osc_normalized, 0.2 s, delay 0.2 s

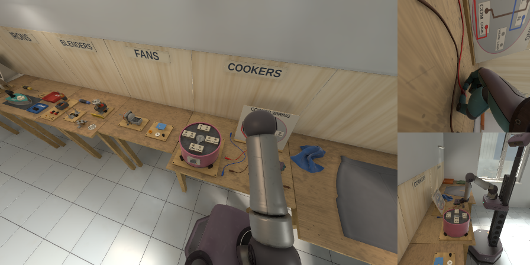R 511 -109 2, 15 -66 -74, 98 17 5, 5, tips 17 30 106, 19 57 108, 6 44 74, -10 40 66, -21 39 59. Base. Camera 10 188 795, 55 28 -78, 45 -89 0

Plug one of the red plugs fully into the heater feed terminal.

[0.000, 0.000, 0.000, 0.000, 0.000, 0.000, 0.96, 0.006, 0.034, -0.007, 0.006, -0.010, -0.011, 0.001, -0.001, -0.010, 0.000, 0.000, 0.000, 0.000, 0.000, 0.000, 0.000, 0.000, 0.000]
